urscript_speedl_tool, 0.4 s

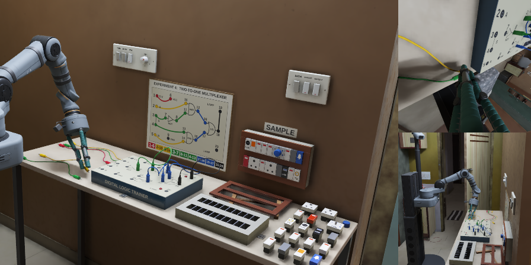R -402 636 1599, 36 83 -43, 93 -29 22, 15. Base. Camera 682, 2 28 96, 100 -7 0

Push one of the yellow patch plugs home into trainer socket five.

speedl(in_tool([-0.053, 0.042, -0.052, 0.31, 0.60, -0.06]), a=5)
rq_move(255)
set_base([0.000, 0.000, 0.000])
